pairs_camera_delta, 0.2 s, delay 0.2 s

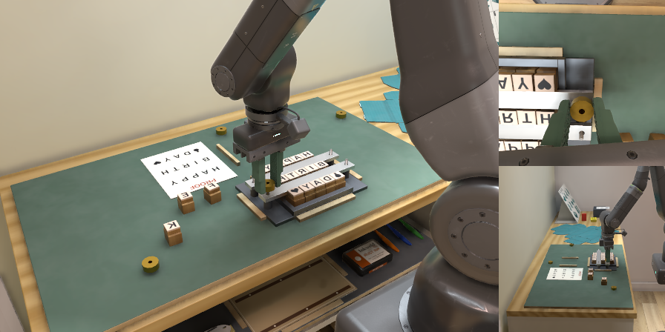R 33 30 816, 4 85 53, -80 34 -50, 25. Base. Camera 528, -3 -85 -52

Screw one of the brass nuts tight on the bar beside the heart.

position x=+0 y=+2 z=+0 rotation rx=+0.0 ry=+0.0 rz=+0.0 grip=-25 | base forward=+0 left=+0 turn_left=+0.0
